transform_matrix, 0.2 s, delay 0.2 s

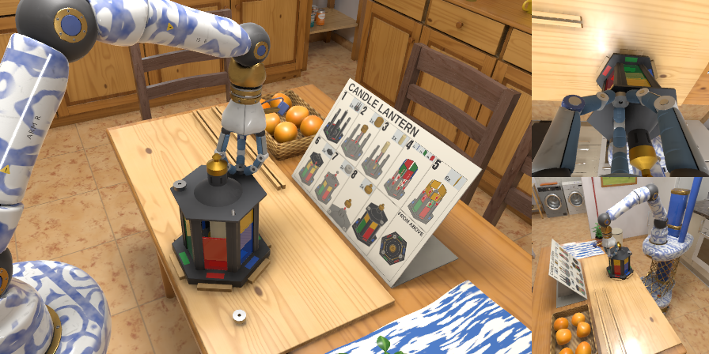R 559 -36 203, -11 -1 -99, -76 -65 9, 19, tips 0 -17 145, 15 9 145, -16 7 146. Base. Camera -13 -537 763, 63 48 -61, 62 -78 3
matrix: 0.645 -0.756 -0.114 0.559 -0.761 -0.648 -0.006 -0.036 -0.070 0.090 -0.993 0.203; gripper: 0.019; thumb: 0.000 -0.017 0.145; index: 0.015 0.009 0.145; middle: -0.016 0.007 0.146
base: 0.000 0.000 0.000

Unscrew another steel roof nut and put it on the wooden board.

matrix: 0.994 0.011 -0.112 0.559 0.010 -1.000 -0.003 -0.036 -0.112 0.002 -0.994 0.203; gripper: 0.004; thumb: 0.000 -0.004 0.138; index: -0.002 -0.003 0.135; middle: 0.003 -0.001 0.136
